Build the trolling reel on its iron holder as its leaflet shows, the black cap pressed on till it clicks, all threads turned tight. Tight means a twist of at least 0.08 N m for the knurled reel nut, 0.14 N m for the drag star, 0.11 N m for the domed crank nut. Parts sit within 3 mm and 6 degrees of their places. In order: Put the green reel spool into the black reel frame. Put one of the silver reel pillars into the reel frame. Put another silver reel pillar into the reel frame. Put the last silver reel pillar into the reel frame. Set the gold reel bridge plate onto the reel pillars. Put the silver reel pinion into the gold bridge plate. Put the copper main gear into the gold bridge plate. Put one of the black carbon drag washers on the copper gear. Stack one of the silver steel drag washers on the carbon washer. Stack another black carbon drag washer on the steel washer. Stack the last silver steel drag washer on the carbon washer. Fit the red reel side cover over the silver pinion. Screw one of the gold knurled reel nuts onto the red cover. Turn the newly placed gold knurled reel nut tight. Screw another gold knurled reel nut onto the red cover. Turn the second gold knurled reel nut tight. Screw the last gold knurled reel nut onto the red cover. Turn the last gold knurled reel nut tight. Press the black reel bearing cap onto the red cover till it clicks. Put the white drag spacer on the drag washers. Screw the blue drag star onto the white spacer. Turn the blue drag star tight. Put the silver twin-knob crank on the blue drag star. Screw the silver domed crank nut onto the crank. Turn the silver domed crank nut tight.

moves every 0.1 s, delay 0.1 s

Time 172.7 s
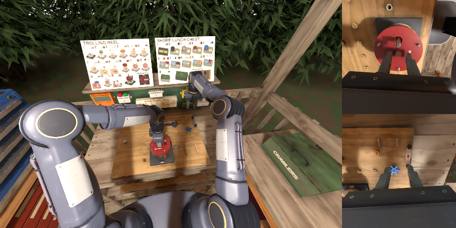C545 R535639404500600500598500521038e552575327 L481646335501600500507500400031e433548286

L463493481500482497500
L458506478500480497500
L461516480501481497500
L466526482501483498500
L473534486500487498500
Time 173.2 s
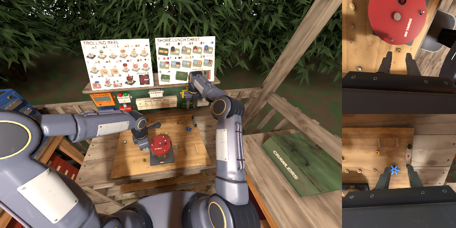C545 R535639404500600500598500521038e552575328 L462650326505600503539501408031e423543274

L484538491500493499500
L493537496500497500500
L498529498
L500519498
L501507499501500500500
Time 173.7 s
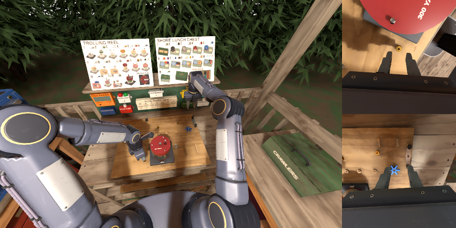C545 R535639404501600500598500521038e552575327 L457667324506600503545500411031e423547282

hold
hold
L500508499
L500517500
L500522500
